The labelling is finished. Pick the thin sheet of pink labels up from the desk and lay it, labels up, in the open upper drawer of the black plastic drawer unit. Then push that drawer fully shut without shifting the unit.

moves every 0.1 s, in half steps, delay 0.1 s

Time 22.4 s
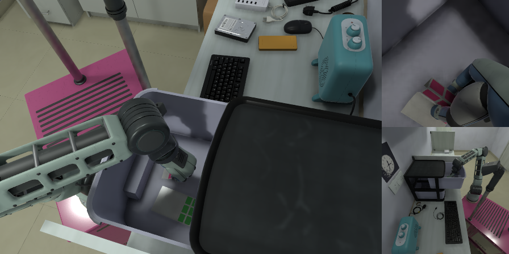C560 R471664316464593511589538474000t514530604i515542604m505537553r492536547l481535543e369609273

R503498501498500492500
R504500500498500492500t500498500i500502500
R504500500498500492500t500501500i500500499
R503500501498500492500t500493500i499510501m500500502r500500501l500500501
R504500502498500492500t500496500i499507501r500498502l500499503
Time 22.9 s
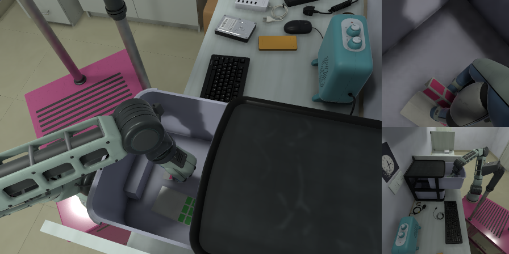C560 R472665316471595509591531473000t514528604i514543603m505537553r492536547l481535543e367609273

R505498501498500492500t499488500i498516502m500499506r500499502
R505498501497500490500t499482500i499520501m500500504r500497504l501499504
R504498500497500490500t499475500i499527500m500501504r500499506l500500503
R506500499498500492500t500477500i500524500m500501503
R507500500498500492500m500499504l500500501
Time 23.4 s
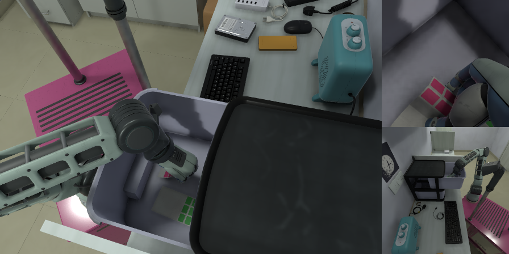C560 R474665315478597506594522473037t513505605i512572606m505538559r492533553l482534547e365610273

R507500500498500492500t500494500l501499502
R509500499498500492500i500502500l501499502
R507498500499500494500r500500501
R504498502498500497500
hold
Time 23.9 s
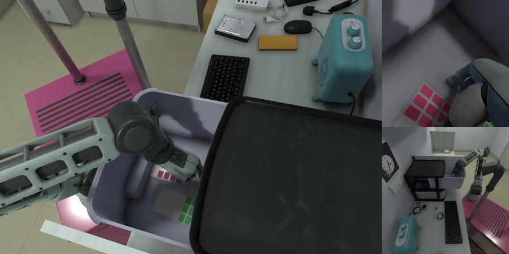C560 R476665315485599505595516472052t513495605i513583606m505536562r492534555l482533550e364610273

R501498502
hold
R499496503
R499484503
R497470502t500503500i500497500
R495450503t500511500i500490500
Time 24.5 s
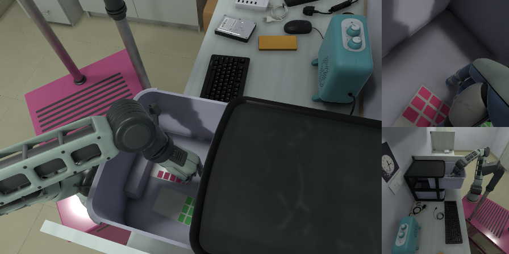C560 R476662315485599504595516472051t513496605i513582606m505536562r492534556l482533550e363610273

R495432503i500490500e502502496
R493414504t500510499i500491499e503500498
R491402505t500509499i500491499e505496504
R491396508t500510500i500490500e506492510
R491396508499500498500t500511500i500488500e505490513
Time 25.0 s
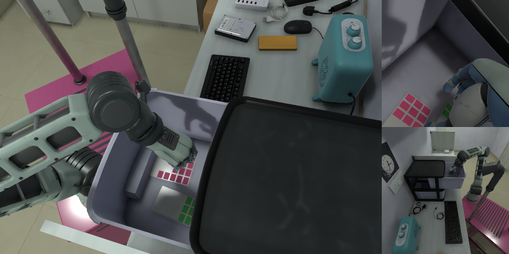C560 R474639315485599504595515472027t513512604i513567605m505536562r492534556l482533550e364609274

R489400509t500509500i500488500e506490515
R488410507498500497500t500509500i500488500e506490515
R491426505t500510500i501490500
R493446504499500498500t500510500i500495500
R496468505t500502499i500496499
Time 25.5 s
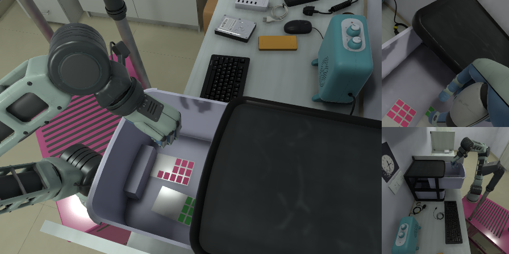C560 R471617316488599504595513472005t513526605i513551605m505536562r492534556l482533550e365607278

Rt501510497i502487496m500500498r500500498l500500499
Rt500502499i500497499m500501500r499500500l500500501
Rt501512496i502490496m500500499r500500498l500500499
R497500502499500498500t502519492i503485492m500500497r500500497l500500498
R481498504499500494500t503523489i504480488m500500497r500500497l501500498
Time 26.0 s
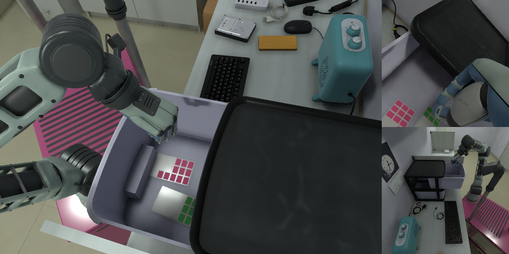C560 R471616317488599503595512472000t513535602i515542603m505537561r492534554l482533549e365607278

R461494505497500488500t502517493i503484492m500500497r500500498l501501498
R441494507495500484500t500494502i499507502m500500503r500500503l500500502
R426494509493500481500t501496501i499504502m500500502r500500501l500500501
R413496510493500476500t500493502i499508503r500500502
R402502512493500472500i499505502m500500502r500500501l500500501
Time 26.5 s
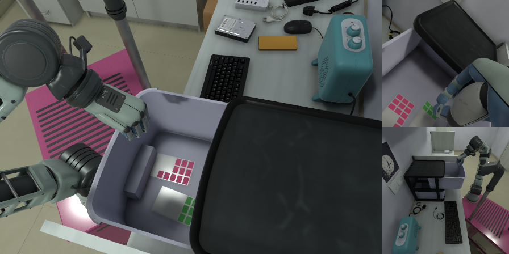C560 R455615318505600499596495472000t513532603i514547605m506537561r492534554l482533549e350616272

R400518513493500472500t500497501e416574464
R405534512491500473500i500501500r500500501
R416552511491498473500
R433568509492498475500i500499500
R468578505495500480500t500501501i500499500
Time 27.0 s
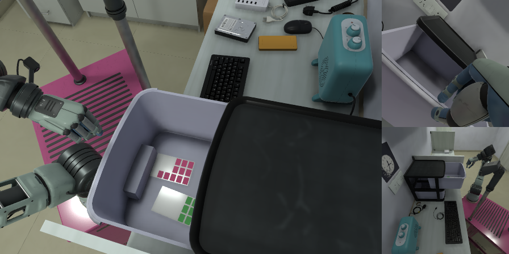C560 R432626320531595491591468474002t512529604i514550606m506536563r492534555l482533550e328638264

R499582498497500483500e468556477
R525568495497500488500t500501500e490534480
R539546491498500492500
R540526493497500495500
R534512494498500497500
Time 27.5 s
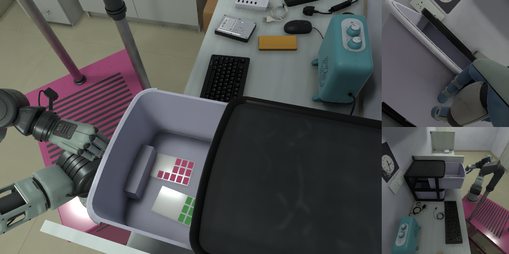C560 R438642318541590488587457474000t513530604i513549606m506536562r492534555l482533550e324645260

R535506493
R542506492499500498500
R549508489
R557510487499500498500e527476495
R564510483501500497500m499501500
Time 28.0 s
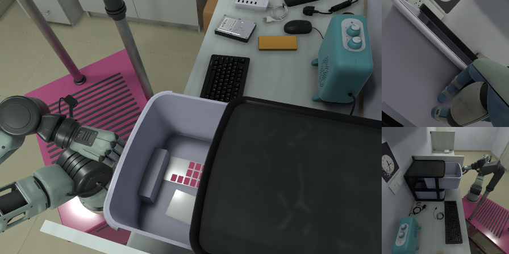C560 R449644314543590487586455475000t513530604i513549606m506536562r492534555l482533550e329640260

R570512481500500496500
R571512483498500497500
R571512483497500495500e539466503
R572512480499500494500
R570514481499500494500
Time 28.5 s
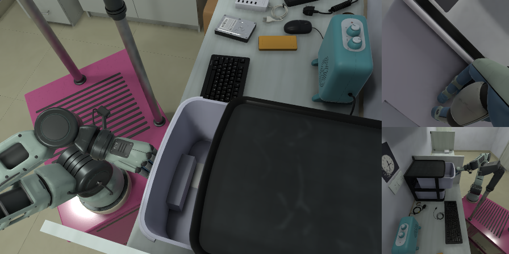C560 R469647309546588487584452475001t513530604i514549606m505537562r492534555l482533550e339631261

R563512485496500493500e535470507
R557510487496500493500e534474503
R547510488499500494500m501500501
R537508492500500496500
R529504494498500497500m501499501
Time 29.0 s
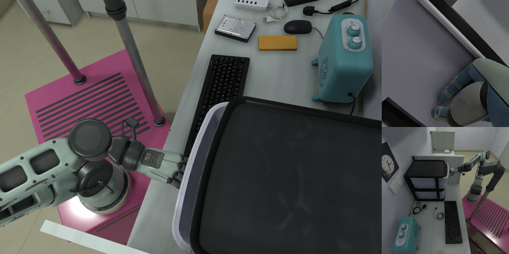C560 R483650305551585485581447476001t513530604i514549606m505537563r492534555l482533550e347624263

R520502495498500497500
R511502498
hold
Rm499501500
Rm499501499
R502498503
R505498501
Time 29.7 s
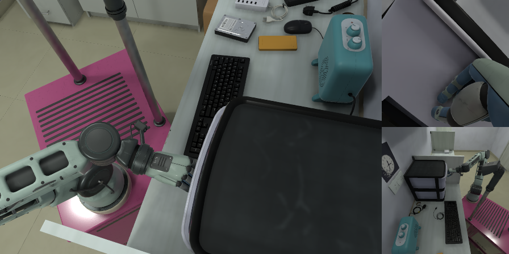C560 R486651304552584484580445476000t513530604i514549606m505536562r492534555l482533550e349623264

R509498499e509500495
R512498500
R512498500
R509498499m500500501
R507498500
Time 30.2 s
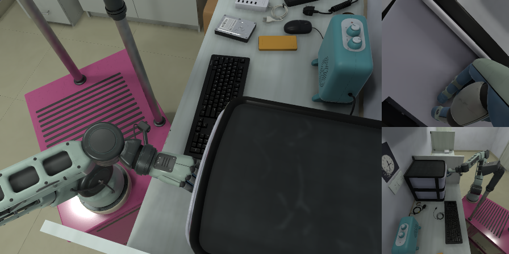C560 R488651303552584485580445476000t513530604i514549606m505537562r492534555l482533550e351622264

hold
R503500501m500501501
hold
hold
R487496505
R471490510500500500500t500496500i499504500m500502502e478516494
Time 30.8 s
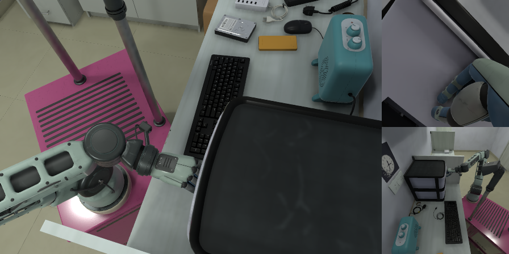C560 R488651303553584484580445477000t513530604i514549606m505536562r492534555l482533550e350622264

R454484516t500487500i499513499m500501500e465526493
R442478520t500480500i499520499m500500499e455530494
R430472523t500474500i499526500m500499499e449536496
R426470523501500502500t500474500i500524500e450538495
R432470522502500503500t500478499i500520499e459534497
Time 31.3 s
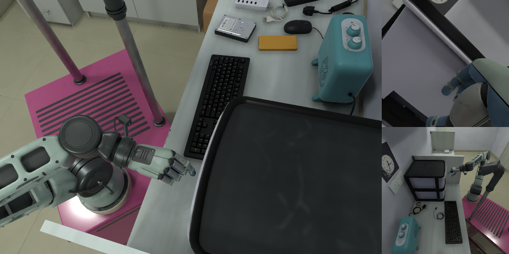C560 R473645308553583484580445477035t512507605i512573606m505537562r492534555l482533550e338631262

R447472520501500506500i500513498e473524498
R460476515i500506498
R474484511500500504500
R488492507t500499500
R498496504
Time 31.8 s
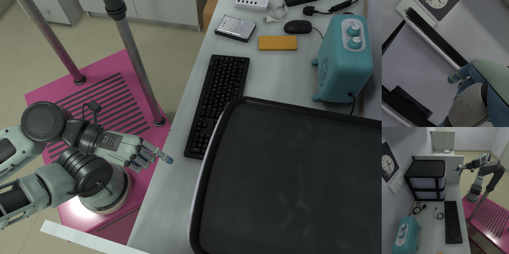C560 R461640311550586485582448476060t512490603i512588604m505537562r492534555l482533550e333634262

hold
hold
hold
hold
hold
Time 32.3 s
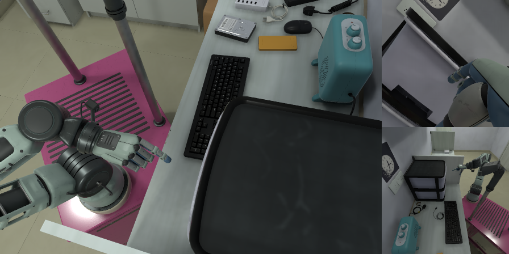C560 R461639311550586485582448476061t512490603i512589603m505537562r492534555l482533550e333634262

R499498503
hold
hold
hold
hold
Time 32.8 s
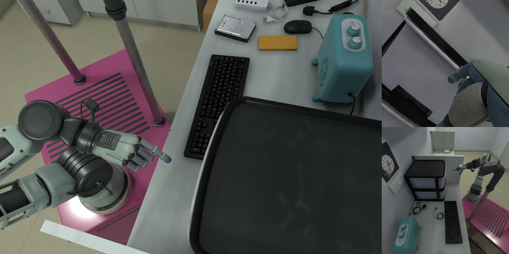C560 R461639311550586485582448476061t512490603i512589603m505537562r492534555l482533550e333635262

done
